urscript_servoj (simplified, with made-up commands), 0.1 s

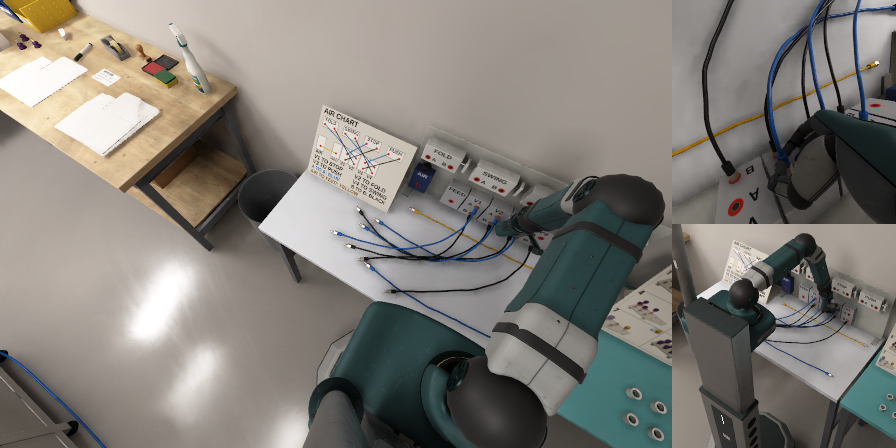R joints 9 71 84 1 -120, 658 -128 951, 51 -61 -61, -2 70 -71, 2, tips 18 33 106, 18 58 108, 7 44 66. Torso joints 915. Base. Camera -6 205 1846, 38 22 -90, 50 -86 0
servoj([0.1508, 1.2428, 1.4743, 0.0130, -2.0911])
rq_move(248)
set_thumb([0.018, 0.033, 0.106])
set_index([0.018, 0.058, 0.108])
set_middle([0.007, 0.044, 0.066])
set_torso([0.915])
set_base([0.000, 0.000, 0.0000])

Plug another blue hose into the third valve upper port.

servoj([0.1504, 1.2474, 1.4550, 0.0281, -2.0900])
rq_move(255)
set_thumb([0.020, 0.047, 0.099])
set_index([0.021, 0.044, 0.100])
set_middle([0.007, 0.044, 0.064])
set_base([0.000, 0.000, 0.0001])
